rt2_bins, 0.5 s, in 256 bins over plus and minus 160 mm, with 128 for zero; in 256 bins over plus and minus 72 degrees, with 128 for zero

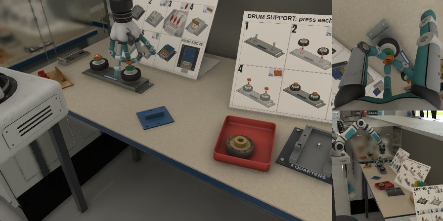R 609 65 956, 0 0 -100, 13 99 0, 21, tips 0 -18 133, 99 -32 140, 12 15 133, -12 15 133, -98 -32 141. Camera -155 -517 1402, 71 41 -58, 47 -88 -6

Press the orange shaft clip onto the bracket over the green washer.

0 129 128 120 128 128 128 244 128 128 127 126 129 129 128 128 128 128 128 128 131 129 129
